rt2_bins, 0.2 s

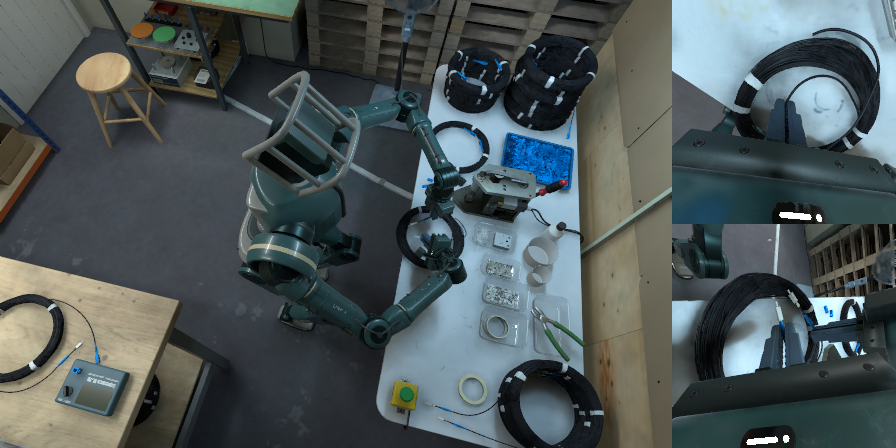R 428 77 811, -40 70 -59, -2 64 77, 5. L 447 176 802, 4 -8 -100, 56 -83 9, 2. Base. Camera 276 -542 2053, -11 43 -90, 97 24 0

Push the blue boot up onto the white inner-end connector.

0 128 129 127 126 128 126 241 125 127 132 89 109 100 255 128 128 128
